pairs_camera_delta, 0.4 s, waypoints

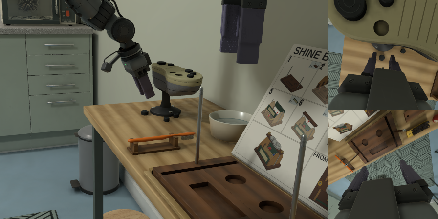R 110 -90 588, -4 96 28, 8 28 -95, 94. L -55 -55 1219, 34 84 42, 40 27 -87, 38. Base. Camera 367, 4 -96 -28

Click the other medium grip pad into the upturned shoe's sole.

R: position x=+0 y=+0 z=+0 | L: position x=+0 y=+18 z=+6 rotation rx=+0.1 ry=+0.2 rz=-0.1 | base forward=+0 left=+0 turn_left=+0.0
